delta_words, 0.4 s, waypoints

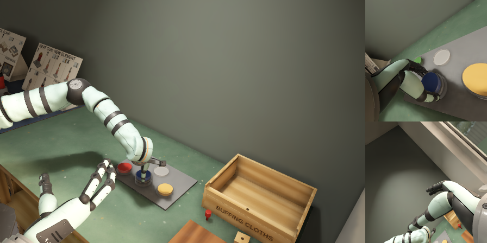R -140 286 342, -18 -15 97, 96 -25 14, 81, tips 13 -10 103, 18 89 104, 3 90 105. L -77 648 796, 0 100 0, 5 0 -100, 54, tips 13 -6 104, 17 -73 105, 4 -73 105. Base. Camera 693, 5 46 89, 99 -10 0

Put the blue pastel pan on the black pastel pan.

R right 0 L left 1 down 7 cw 5 close 15t503464492i499525496m501512498 B500500500
